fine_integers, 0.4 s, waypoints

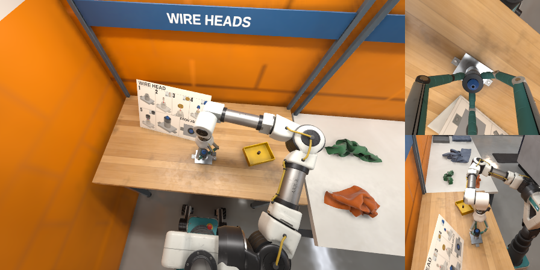R 451 22 77, 0 0 -100, -5 100 0, 40, tips 0 -25 198, 23 14 199, -24 13 199. Base. Head 5 62. Camera 126 0 905, 46 4 -88, 9 -100 0
45130,2208,7684,860,-31404,-66,3965,0,-2520,19819,2262,1377,19883,-2379,1274,19898,0,0,0,853,10831

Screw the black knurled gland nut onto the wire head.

45125,2232,7595,1184,-31376,-93,4431,0,-2775,19842,2413,1506,19909,-2522,1398,19927,-2,25,1,851,10831
